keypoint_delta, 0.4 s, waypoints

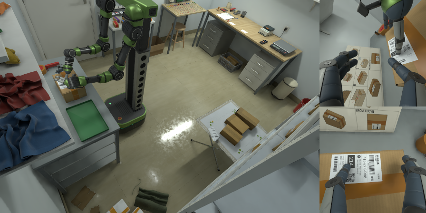R -679 1181 1156, -54 80 -26, -60 -14 79, 120, tips 0 -63 150, 12 75 147, -12 74 147. L -627 1104 1046, -85 30 43, 45 84 30, 70, tips 0 44 145, 12 -43 147, -12 -43 147. Base. Camera 1333, 13 77 62, 99 -16 0

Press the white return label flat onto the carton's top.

R516511477502508506494493511t500485494i500497500m500498500 L543519518462476473487485414t500500500i500499500m500500500 B500500500
